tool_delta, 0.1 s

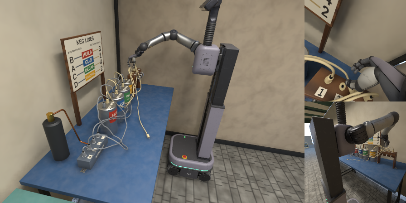R -166 451 1472, -7 99 -16, -91 0 42, 26, tips 13 20 104, 20 58 105, 6 58 105, -8 34 56. Base. Camera 726, 3 48 88, 100 -5 0

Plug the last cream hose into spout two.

R500500535500500500499t500500500r500500499
